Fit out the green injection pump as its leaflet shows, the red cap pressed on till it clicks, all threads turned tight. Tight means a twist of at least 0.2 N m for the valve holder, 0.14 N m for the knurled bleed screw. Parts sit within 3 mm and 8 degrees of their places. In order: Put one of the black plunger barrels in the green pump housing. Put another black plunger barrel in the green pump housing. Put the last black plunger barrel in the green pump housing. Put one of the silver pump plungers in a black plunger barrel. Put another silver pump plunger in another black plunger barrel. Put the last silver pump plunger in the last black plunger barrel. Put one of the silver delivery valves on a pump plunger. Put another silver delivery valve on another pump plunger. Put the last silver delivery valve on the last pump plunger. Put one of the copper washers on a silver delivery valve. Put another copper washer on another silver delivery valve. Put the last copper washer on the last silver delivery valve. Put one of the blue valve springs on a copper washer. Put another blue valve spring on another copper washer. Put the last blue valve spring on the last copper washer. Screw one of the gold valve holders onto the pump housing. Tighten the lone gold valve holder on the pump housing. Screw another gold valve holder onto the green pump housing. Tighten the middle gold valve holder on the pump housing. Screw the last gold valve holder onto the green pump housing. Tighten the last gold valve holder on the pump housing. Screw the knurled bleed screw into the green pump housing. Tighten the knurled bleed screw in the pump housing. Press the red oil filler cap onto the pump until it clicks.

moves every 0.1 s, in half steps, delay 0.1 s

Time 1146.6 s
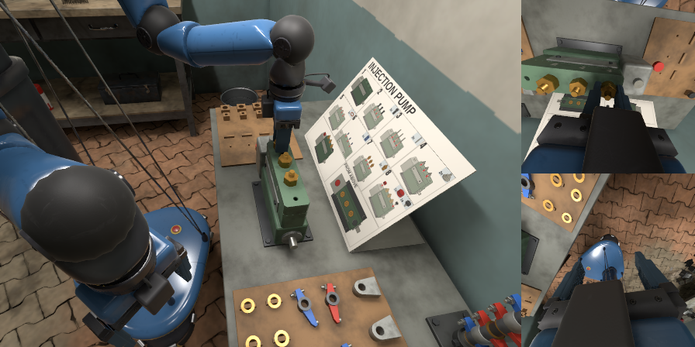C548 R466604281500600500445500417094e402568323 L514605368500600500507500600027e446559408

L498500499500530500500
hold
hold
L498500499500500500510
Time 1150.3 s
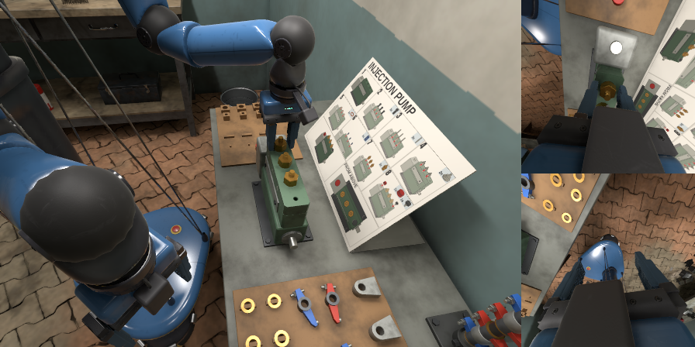C548 R466604281500600500445500417094e402568323 L514605368499600500597500523037e446559408

L498500499501500498482
L500500500500500500500
hold
hold
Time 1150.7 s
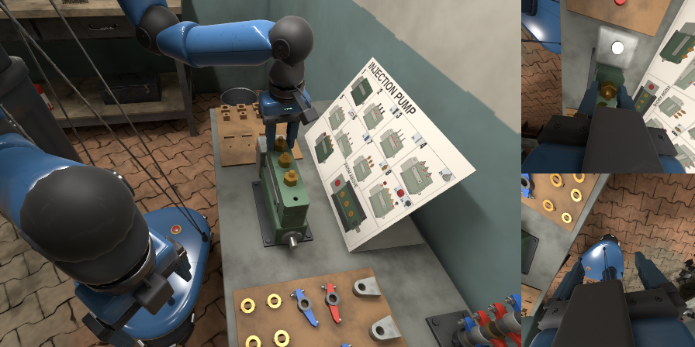C548 R466604281500600500445500417094e402568323 L514605367500600500597500523037e446559408

hold
hold
L499500502500504500500
L499500502500528500500
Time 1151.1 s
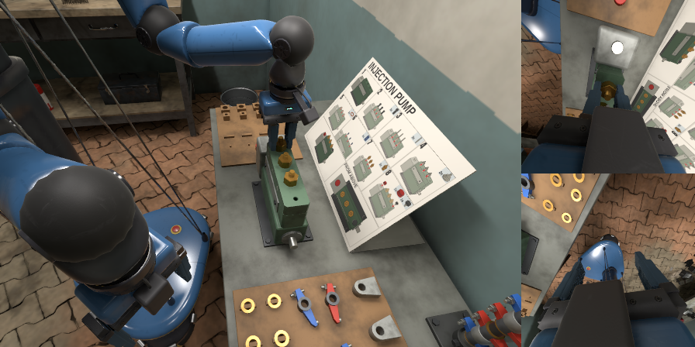C548 R466604281500600500445500417094e402568323 L514605367500600500597500523027e446559408

L499500502500556500500
L499500502500582500500
L499500502500600500500
L500500500500608500500
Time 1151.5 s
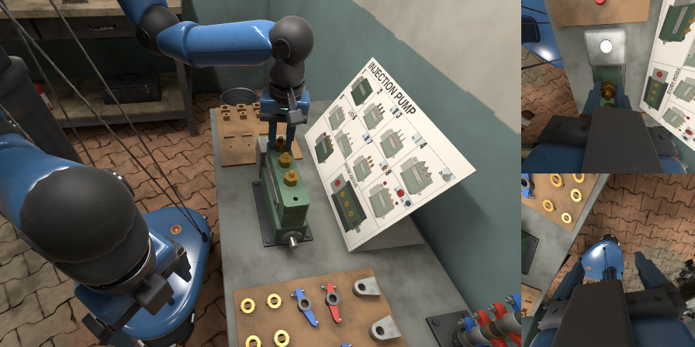C548 R466604280500600500445500417094e402568323 L514605367500600500597500475027e446559408

L500500500500610500500
L500500500500610500500
L500500500500610500500
L500500500500610500500
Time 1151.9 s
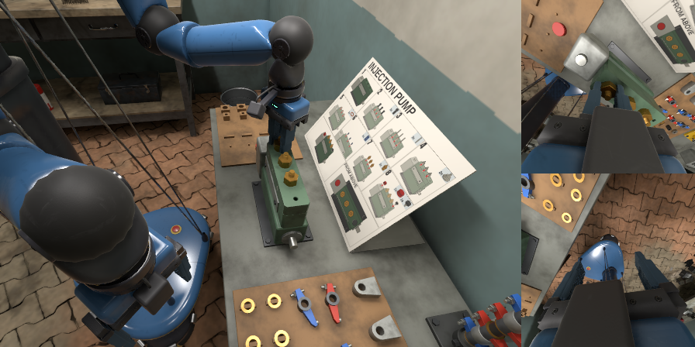C548 R466604281500600500445500417094e402568323 L514605368500600500537500407027e446559408

L500500500500610500500
L500500500500610500500
L500500500500610500500
L500500500500610500500
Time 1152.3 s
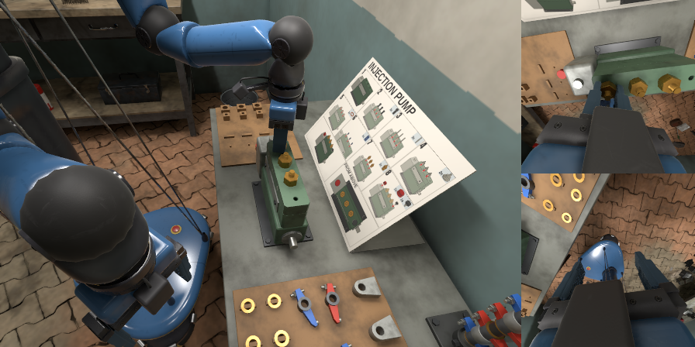C548 R466604281500600500445500417094e402568323 L514605368500600500465500406027e446559408

L500500500500610500500
L500500500500610500500
L500500500500610500500
L500500500500610500500
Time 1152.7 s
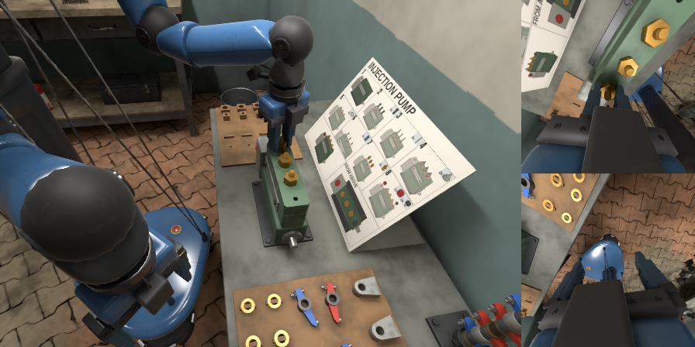C548 R466604281500600500445500417094e402568323 L514605368500600500407500463027e446559408

L500500500500610500500
L500500500500610500500
L500500500500610500500
L498500499500610500500
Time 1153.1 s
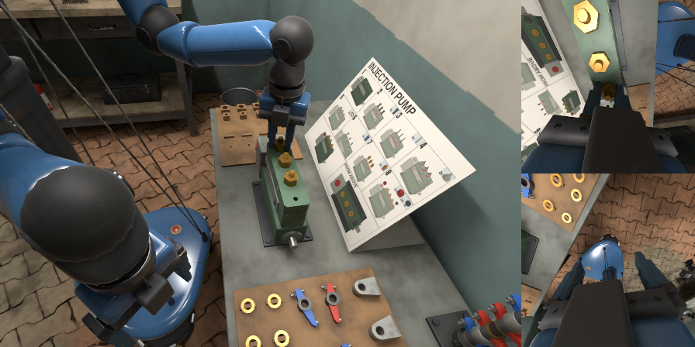C548 R466604281500600500445500417094e402568323 L514605368500600500416500553027e446559408

L498500499500608500500
L498500499500592500500
L498500499500572500500
L498500499500562500500
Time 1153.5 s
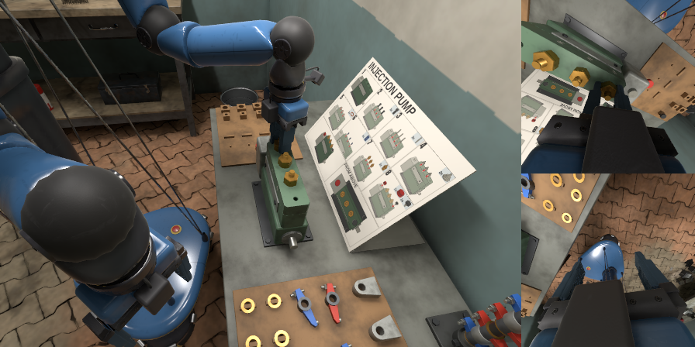C548 R466604281500600500445500417094e402568323 L514605368500600500463500593027e446559408

L498500499500558500500
L498500499500556500500
L498500499500554500500
L500500500500536500500
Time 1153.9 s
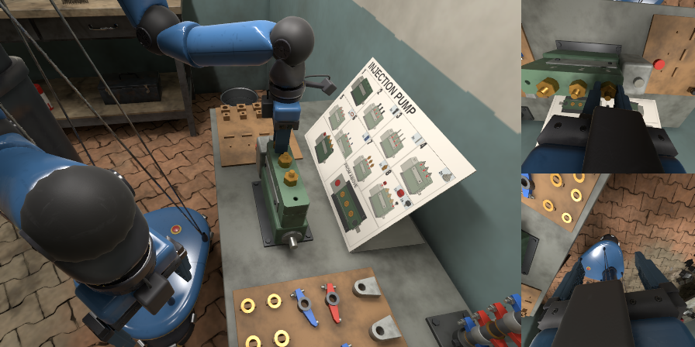C548 R466604281500600500445500417094e402568323 L514605368500600500504500600029e446559408

hold
hold
L500500500500502500509
hold
hold
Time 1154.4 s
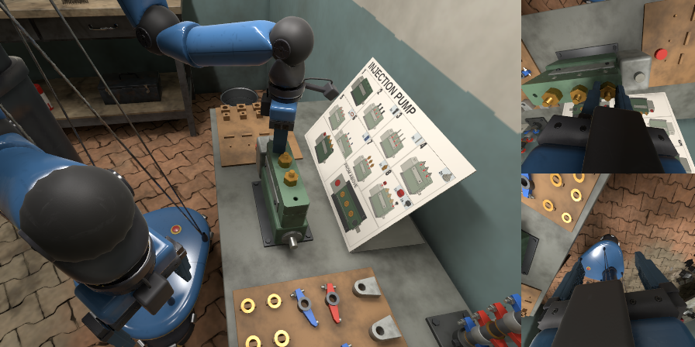C548 R466604281500600500445500417094e402568323 L514605368500600500514500599029e446559408

hold
hold
hold
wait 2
L500480500499500497500
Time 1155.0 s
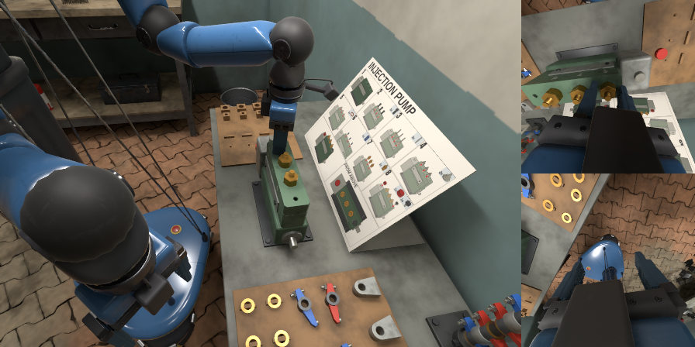C548 R466604281500600500445500417094e402568323 L514606368500600500515500599038e446559408

L501462503499498497500
L501452515498492499500
L502454530498482499497
L503472544500472500500
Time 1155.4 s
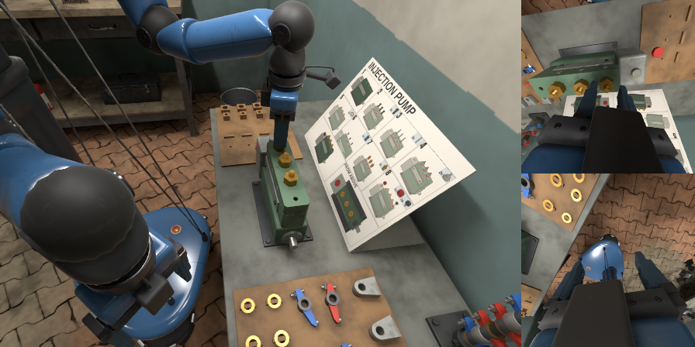C548 R466604281500600500445500417094e402568323 L514597370501600499511501599038e446559409

L504494554500468500500
L502512558500466500500
L502520558502464501500
L503522556501464503500
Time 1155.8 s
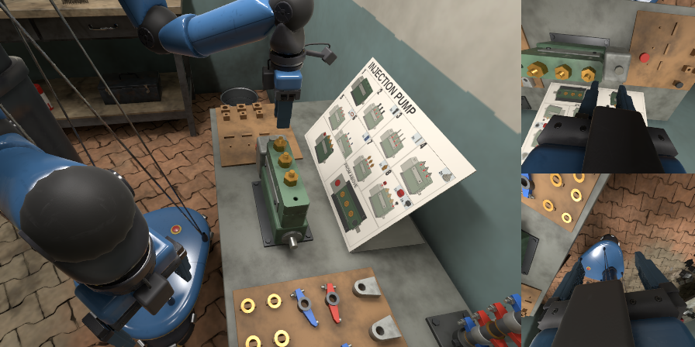C548 R466604281500600500445500417094e402568323 L514597382501600499486501599035e444561414

L503524556501464503500
L502528558502464501500
L504526559502466501500
L502526558500466500500
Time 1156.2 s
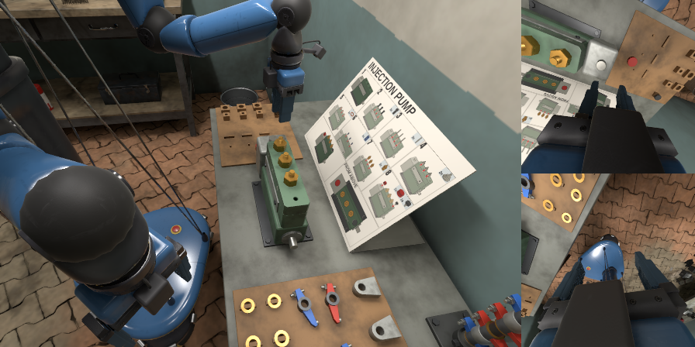C548 R466604281500600500445500417094e402568323 L515603394500600500459500591035e441563419

L503526556500464500500
L503526556500464500500
L504524559500466500500
L504524559500466500500
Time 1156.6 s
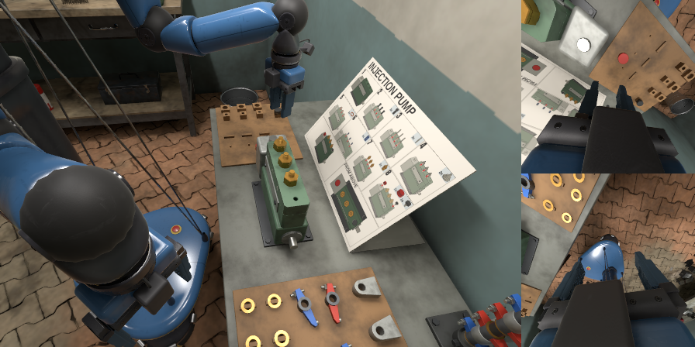C548 R466604281500600500445500417094e402568323 L516608407500600499436500577035e439564423

L503526556502464501500
L503526556503464499500
L502526558501466498500
L502526558500466500500
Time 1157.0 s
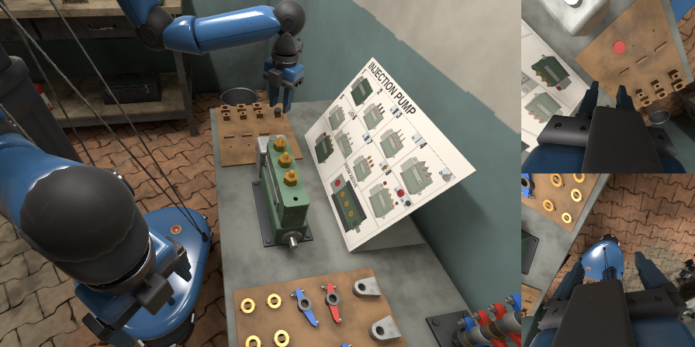C548 R466604281500600500445500417094e402568323 L517614420500600500418500557035e437565427

L505524557500464500500
L505524557500464500500
L504526559502466501500
L502526558502466501500
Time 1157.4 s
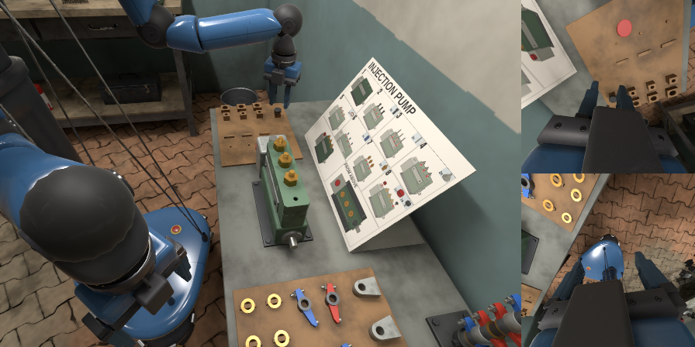C548 R466604281500600500445500417094e402568323 L517620433500600499406500533035e438564430

L503524556501464498500
L502524558501464498500
L503524556500466500500
L502520547500472500500
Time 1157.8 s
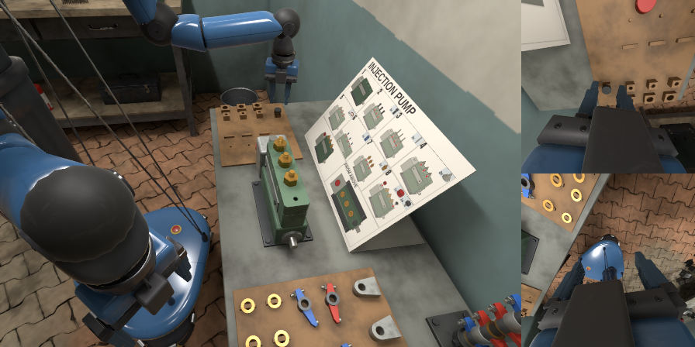C548 R466604281500600500445500417094e402568323 L518626445500600500400500506035e440564433

L502516535502478501500
L501508520502488501500
hold
hold
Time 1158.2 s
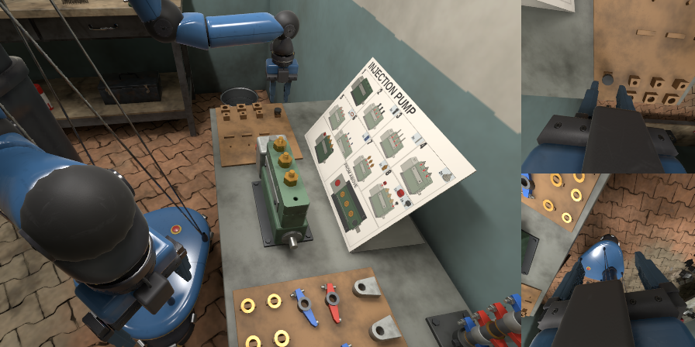C548 R466604281500600500445500417094e402568323 L518629452500600500400500493035e441563435

hold
L501508498501512498500
L501516498501524498500
L498520499500522500500
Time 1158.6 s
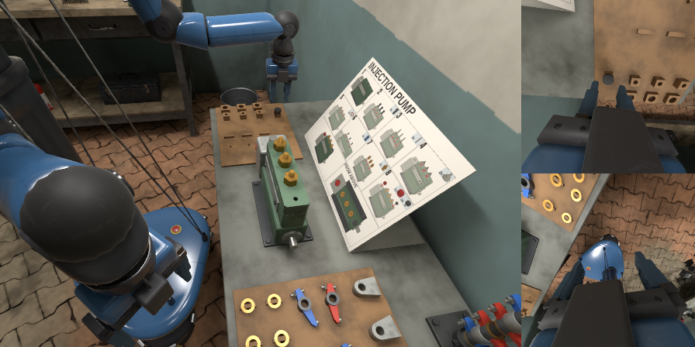C548 R466604281500600500445500417094e402568323 L519630452500600500400500499035e441563435

L498524499500516500500
L500532500
L500536500
L500532500
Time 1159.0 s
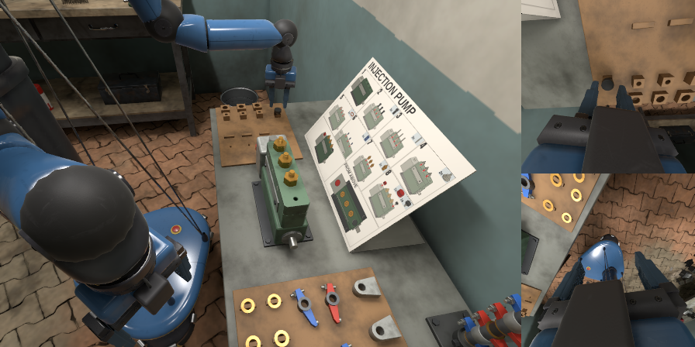C548 R466604281500600500445500417094e402568323 L518637452500600500400500509035e442563435

L500522500
L500510500
hold
hold
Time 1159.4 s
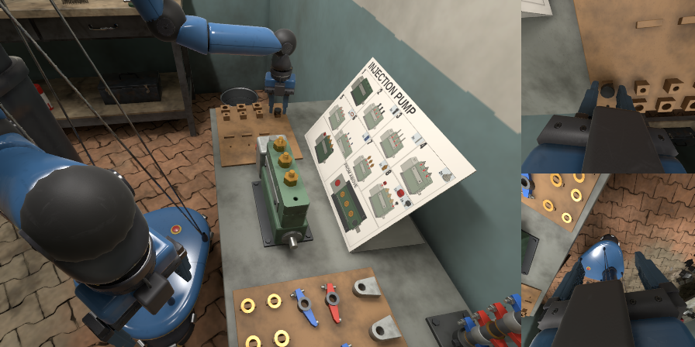C548 R466604281500600500445500417094e402568323 L518640452500600500400500509035e442563435

L500498500500500500482
hold
hold
L500500500
hold
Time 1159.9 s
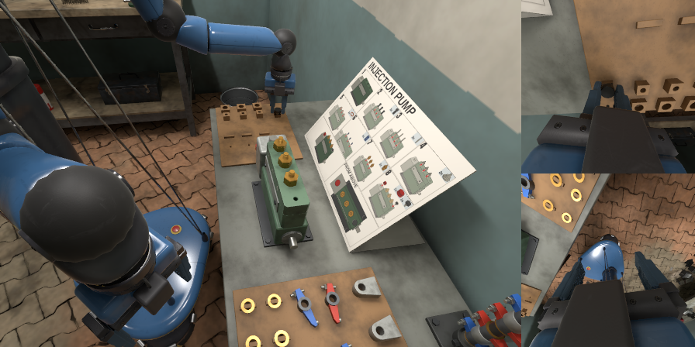C548 R466604281500600500445500417094e402568323 L518640452500600500400500509025e442563435

hold
L500500500500500500492
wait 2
L500482500
L499464496
L500454477500492500500
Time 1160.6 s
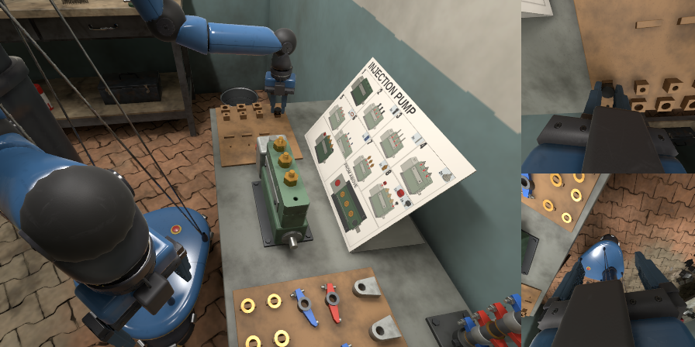C548 R466604281500600500445500417094e402568323 L518638451500600500400500509025e441563435

L499448455500482500500
L500450430499472502500
L499454413499466502500
L500454404500464500500
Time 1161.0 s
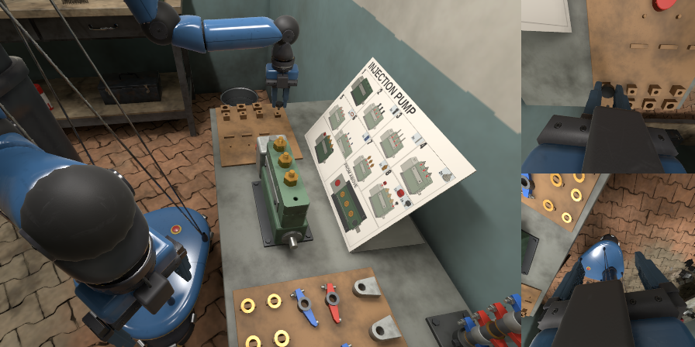C548 R466604281500600500445500417094e402568323 L519626437500600501401500489025e439564430

L500454404498462499500
L500454406497462501500
L502454407499462502500
L502454405500462500500
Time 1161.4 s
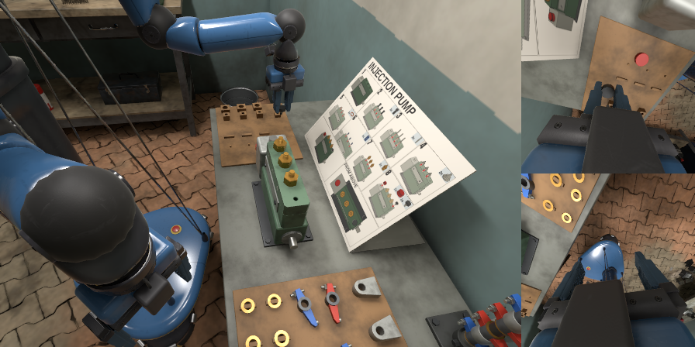C548 R466604281500600500445500417094e402568323 L519617419500600501406500465025e440564425

L502454405498462499500
L500454404497464501500
L500456404499464502500
L500454406500462500500
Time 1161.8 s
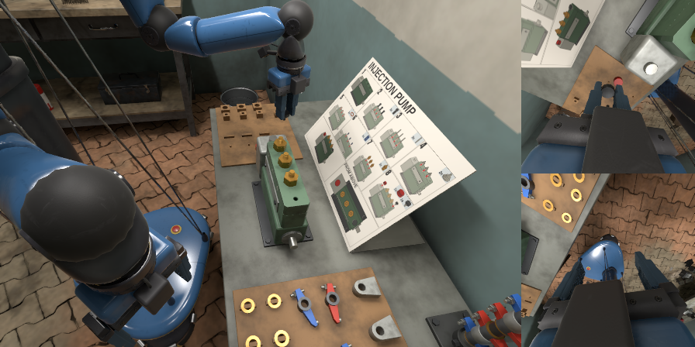C548 R466604281500600500445500417094e402568323 L519607398500600500420500440025e444562418

L502454407498462499500
L502456407498462499500
L500458404499462502500
L500464404499464502500
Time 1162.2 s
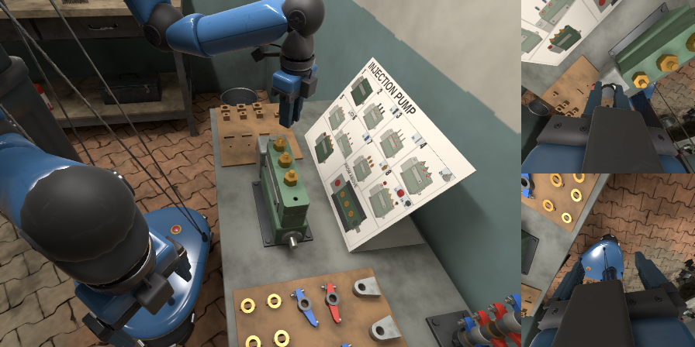C548 R466604281500600500445500417094e402568323 L519597377500600501441501420025e450557409

L500472406498464499500
L500480406498462499500
L500488406500462500500
L500494406500464500500
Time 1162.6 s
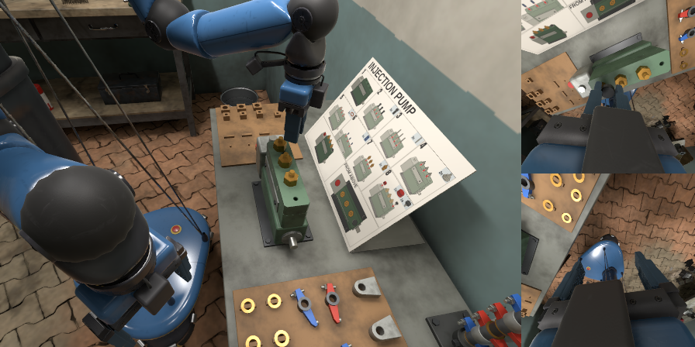C548 R466604281500600500445500417094e402568323 L520592354500600501469501405025e456551398

L502500407498464499500
L501514413498466499500
L500530423498470499500
L499536449498478499500
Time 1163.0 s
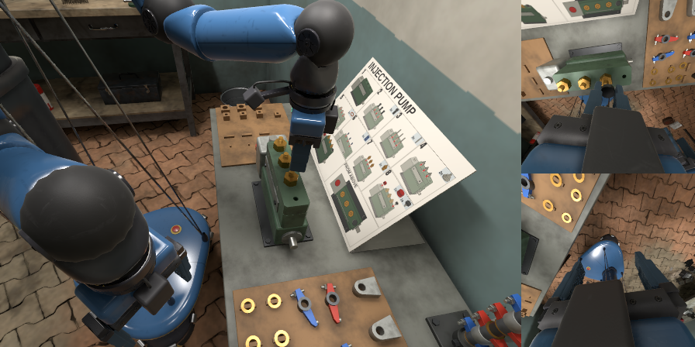C548 R466604281500600500445500417094e402568323 L520594337499600501491501400025e460542387

L501532473498488499500
L501520490
hold
L499500502
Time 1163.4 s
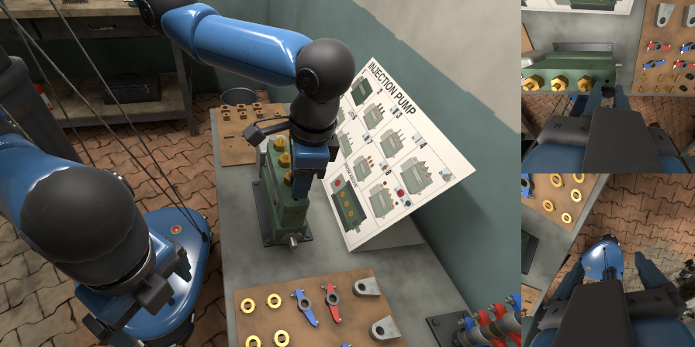C548 R466604281500600500445500417094e402568323 L520600331500600500500500400025e461540384

hold
hold
L499508502
L499516502
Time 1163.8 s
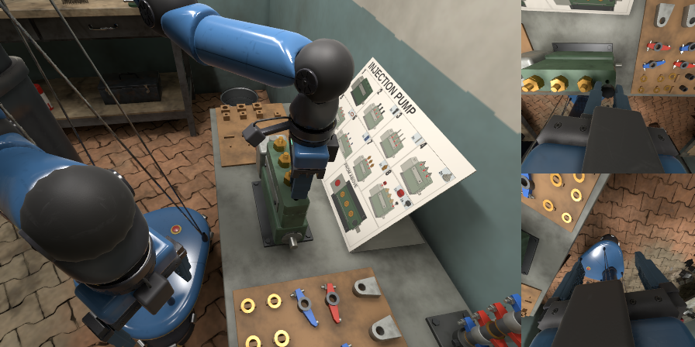C548 R466604281500600500445500417094e402568323 L520600331500600500499500400025e461540385

L501520503
L502518501
L500510500
hold
